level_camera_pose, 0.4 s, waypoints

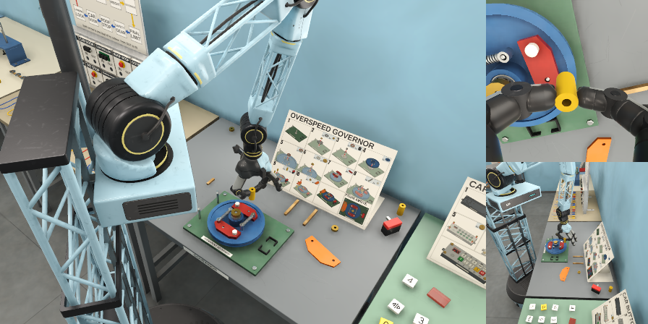R 34 1034 1022, 0 100 0, 83 0 56, 16, tips 0 -22 157, 30 94 176, 0 18 159, -30 95 177. Base. Camera 1151, 0 66 75, 100 0 0
R509759505500600500583500556016t500500500i500500500m500500500r500500500 B500500500

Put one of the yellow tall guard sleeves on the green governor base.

R477760519500600500574500567002t500506497m500491495
